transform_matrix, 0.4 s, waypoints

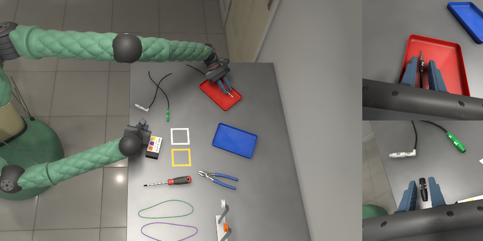R 630 543 19, -47 64 -62, 81 59 0, 24. L 708 993 22, 83 2 -56, 3 -100 0, 22. Camera 1290 106 1505, -34 35 -87, 62 78 7
right matrix: -0.361 0.808 -0.466 0.630 0.499 0.590 0.635 0.543 0.788 -0.004 -0.616 0.019; gripper: 0.024
left matrix: 0.555 0.028 0.831 0.708 0.016 -1.000 0.023 0.993 0.832 0.001 -0.555 0.022; gripper: 0.022

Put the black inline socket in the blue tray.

right matrix: -0.408 0.801 -0.438 0.639 0.459 0.594 0.660 0.514 0.789 0.068 -0.610 0.066
left matrix: 0.563 -0.053 0.825 0.701 -0.036 -0.999 -0.039 0.957 0.826 -0.008 -0.564 0.062
